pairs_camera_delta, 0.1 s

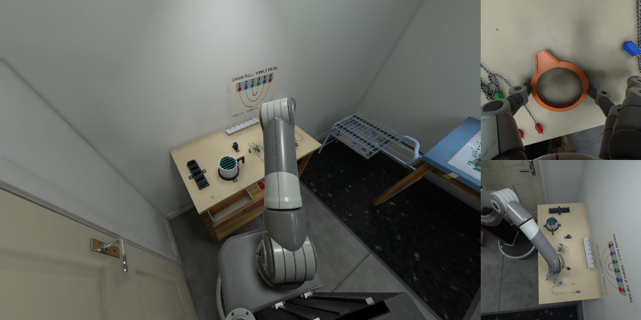R 246 -108 1065, 0 63 77, 99 -8 7, 102, tips 0 -66 176, 30 120 161, 0 59 178, -30 119 161. Camera 777, 0 -64 -77

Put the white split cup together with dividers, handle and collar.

position x=+0 y=-7 z=-9 grip=-15 thumb thumb_x=+0 thumb_y=+36 thumb_z=-3 index index_x=+0 index_y=-8 index_z=+6 middle middle_x=+0 middle_y=-50 middle_z=-10 ring ring_x=+0 ring_y=-8 ring_z=+6
